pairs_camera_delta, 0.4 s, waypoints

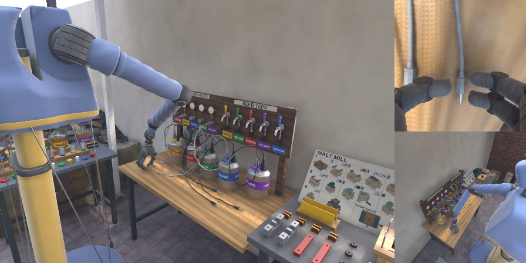R -380 262 1829, -18 91 38, -61 20 -76, 22, tips 0 -23 159, 15 22 160, -15 22 160. Base. Camera 845, 2 -95 -31

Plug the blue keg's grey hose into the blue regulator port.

position x=+2 y=+22 z=+6 rotation rx=-0.1 ry=-0.4 rz=-0.5 grip=+1 thumb thumb_x=+0 thumb_y=-1 thumb_z=+0 index index_x=+0 index_y=+0 index_z=+0 middle middle_x=+0 middle_y=+0 middle_z=+0 | base forward=+0 left=+0 turn_left=+0.0
